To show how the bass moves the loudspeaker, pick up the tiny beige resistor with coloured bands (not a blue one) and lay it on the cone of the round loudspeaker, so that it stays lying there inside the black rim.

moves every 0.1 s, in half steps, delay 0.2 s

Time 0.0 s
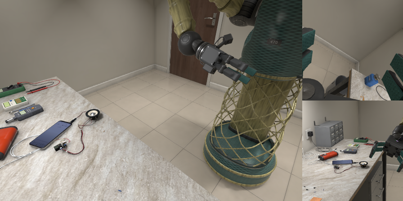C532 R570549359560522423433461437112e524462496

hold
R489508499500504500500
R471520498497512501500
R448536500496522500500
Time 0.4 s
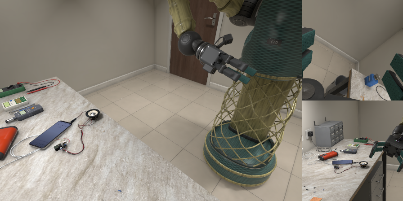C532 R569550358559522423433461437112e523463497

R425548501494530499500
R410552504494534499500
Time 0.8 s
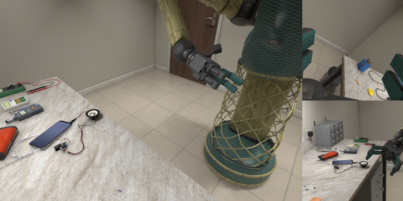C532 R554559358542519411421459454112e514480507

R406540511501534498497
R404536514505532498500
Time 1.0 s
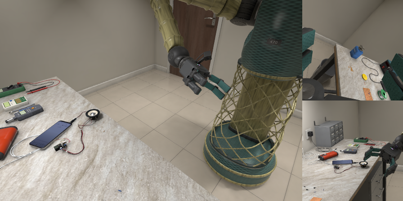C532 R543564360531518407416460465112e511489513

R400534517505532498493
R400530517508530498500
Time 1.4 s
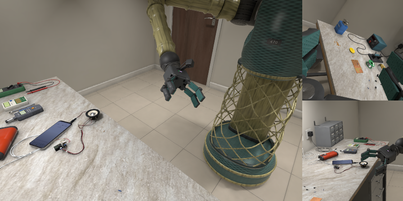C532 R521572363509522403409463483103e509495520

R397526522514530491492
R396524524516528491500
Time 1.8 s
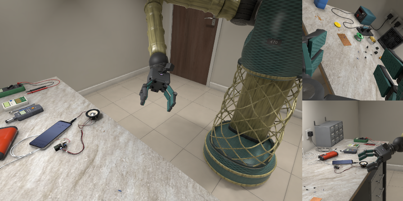C532 R499578368491531405405470500087e511490520

R396526524518524483491e505482487
R398528525519524481500e504486484
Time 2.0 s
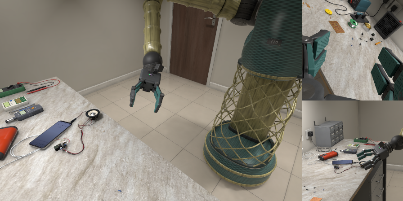C532 R488581371484537409403475506079e511489520

R401532524519524481490e502492479
R405538522520522479500
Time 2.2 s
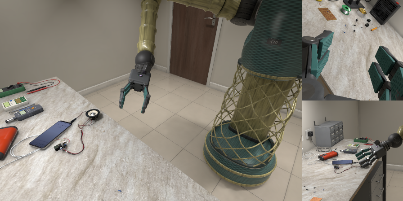C532 R476584374480545413403482513070e511489519

R408546519520520479495
R417550515519518481500
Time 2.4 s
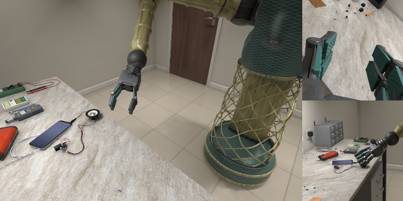C532 R466588377477553418403489520061e511490518

R433554507518516483500
R453550502514514487500
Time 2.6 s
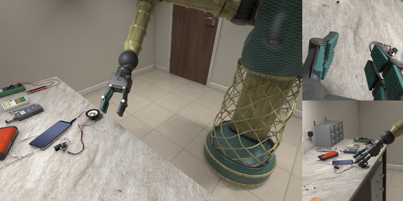C532 R457594378476560424404495526056e510493515

R474540498511510492500
R488524498507506495500
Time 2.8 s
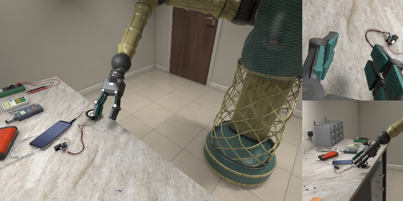C532 R451600379476566428405499530056e510497510

hold
hold
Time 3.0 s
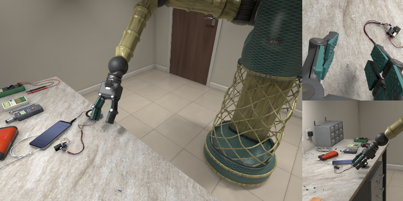C532 R449603379477568431405500532056e510498507

hold
hold
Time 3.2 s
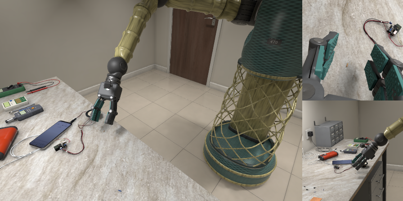C532 R449603379476568431406501533056e510497507

hold
R503498499
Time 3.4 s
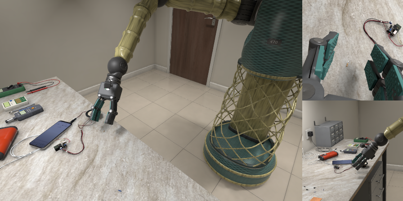C532 R449603379476568431406500533056e510497507

hold
hold
R501498498500500500468
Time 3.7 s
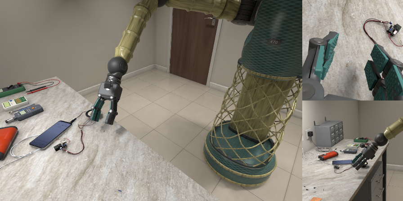C532 R449603379476568431406500533056e510497507

R501500498
R501506498
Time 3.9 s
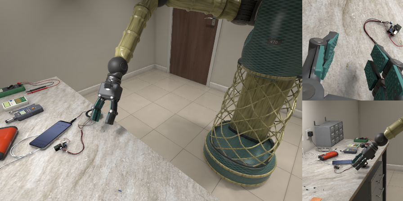C532 R449603379476568431406500533056e510497506

R499508497500502500500
R499510497500504500500
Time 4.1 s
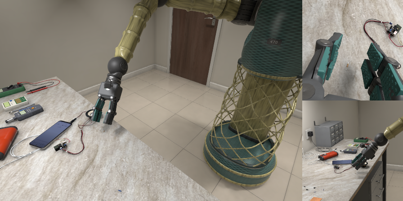C532 R449603378476568431406500533024e510498506

R500508496
R502508496499502502500
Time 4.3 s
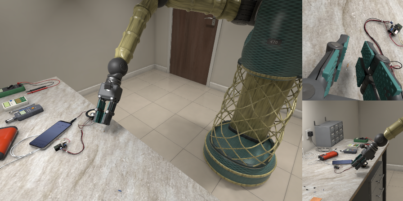C532 R449605378476568431406500534024e510498505

R502508496
R500510496500502500500
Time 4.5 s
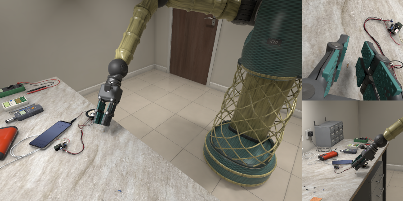C532 R449606378475568431406500535024e510498504

R499510497
R499508497500504500500
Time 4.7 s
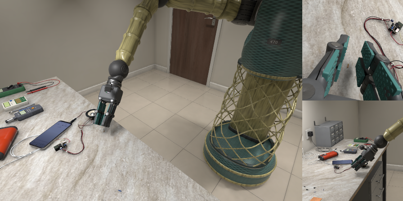C532 R449607377474568431406500535024e510498503

R499506497
R502506496502502501500
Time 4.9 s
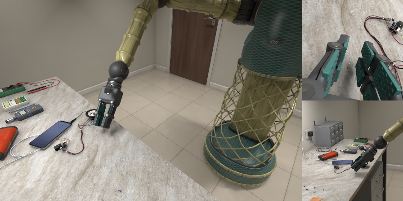C532 R449608377474568432407500536024e511498502

R501510498502502501500
R499508497500502500500
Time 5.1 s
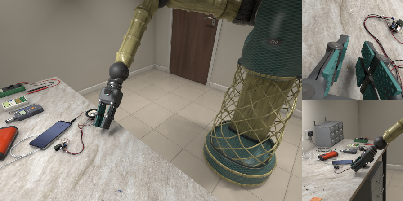C532 R449609377473568432407500537024e511498500

R499510497500502500500
R499508497500502500500
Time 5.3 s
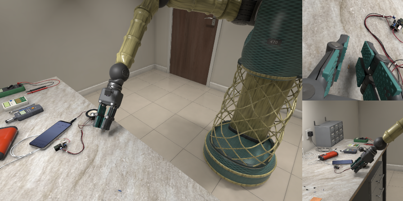C532 R449610377472568432407500538024e511498499

R499508497
R499506497
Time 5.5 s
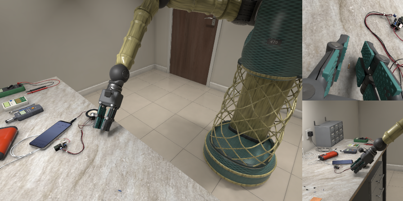C532 R448611376472568433408500538024e511499498

R498506499
R501506498
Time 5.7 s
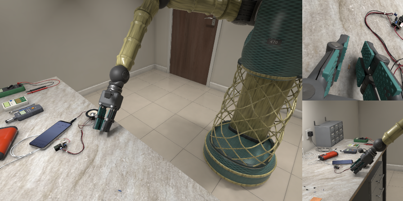C532 R448612376472568433408500539024e511500498

R501508498
R500498500
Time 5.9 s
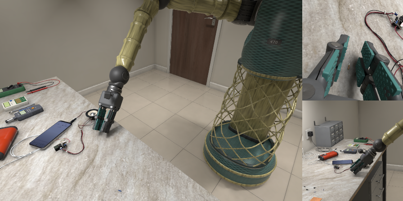C532 R448612376472568433408500539024e511500498

R502498501
hold
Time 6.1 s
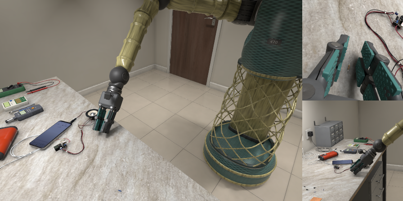C532 R448613376472568433408500539024e511500498

hold
hold
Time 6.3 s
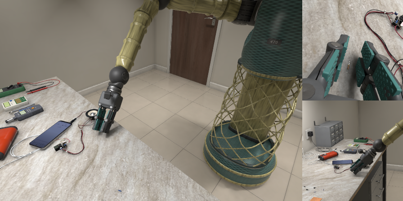C532 R448613376472568433408500539024e511500498

hold
R500504500
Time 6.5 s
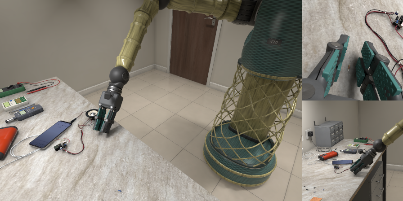C532 R448613376472568433408500539024e511500498

R500506500
R502506501
hold
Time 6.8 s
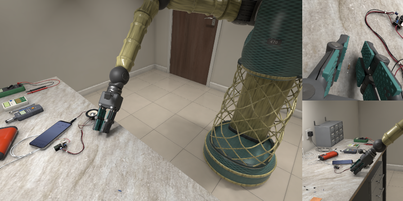C532 R448613376472568433408500539024e511501498

hold
R502506501500500500476
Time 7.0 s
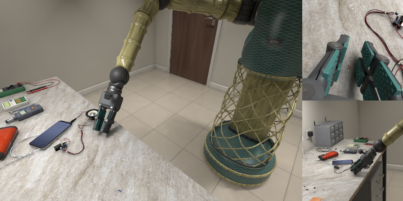C532 R448613376472568432408500539024e511501498

hold
hold
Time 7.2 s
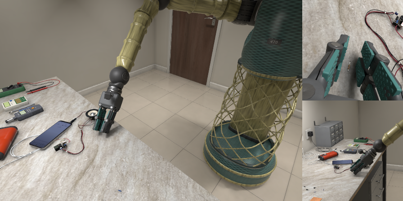C532 R448613376472568432408500539023e511501498

hold
hold
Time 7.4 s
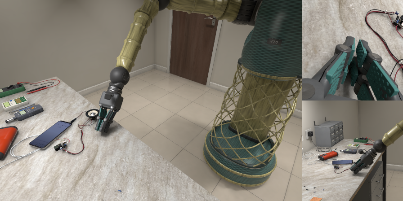C532 R448613376472568432408500539002e511501498

hold
R499488502502502501500
R502468505502504501500
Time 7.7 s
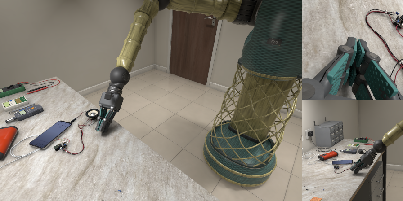C532 R448613376472568432408500539002e511501498

R514446516500510500500
R524436531500514500500
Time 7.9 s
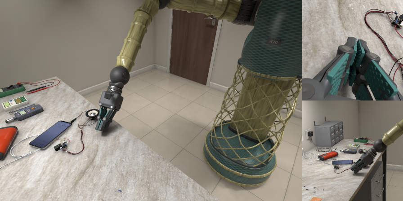C532 R448611377471568433408500540002e512496497

R527450539502514501500
R524472536503512499500e536418467
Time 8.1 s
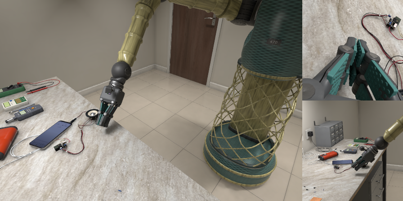C532 R451604380467568434410500545002e515484495

R513492523e522456476
Re508486489
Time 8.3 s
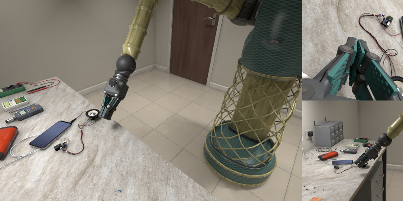C532 R454600384464568436413500549002e519475492

R500500500
hold
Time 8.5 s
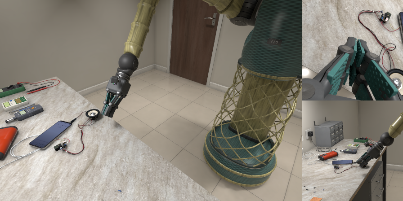C532 R454600385464568436413500549002e520473491

R499498502
R478498516
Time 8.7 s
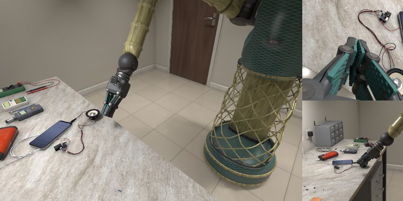C532 R454600385464568436413500549002e520473491

R454498532
R442500541
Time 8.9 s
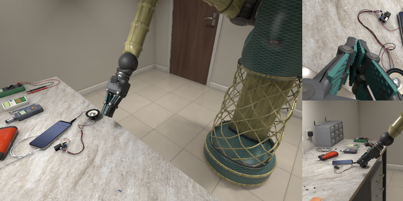C532 R452600386464569437413500549002e519474492

R438504544
R438508540
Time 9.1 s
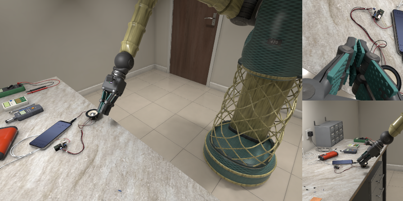C532 R445600391464569437413500549002e516479500

R442510537
R456516527
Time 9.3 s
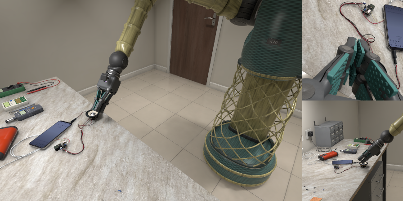C532 R439601395465569437413500549002e512486509

R475518514
R492514502
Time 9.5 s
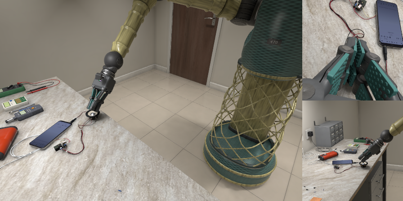C532 R433603398465569437413500549002e510493515

R501506498
hold
